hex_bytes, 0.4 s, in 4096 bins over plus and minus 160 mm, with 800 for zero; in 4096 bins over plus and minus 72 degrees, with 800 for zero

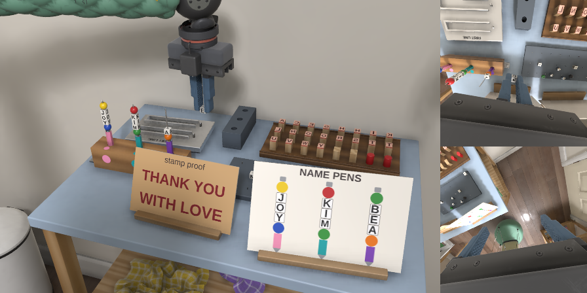R 356 225 443, 0 100 0, 85 0 -52, 110. L -45 390 763, 1 100 0, 89 0 -46, 11. Camera 553, -2 54 84, 100 3 0

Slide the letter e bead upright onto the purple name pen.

7FD7F77FD80080080000069E53668E7FC7FD737FFC
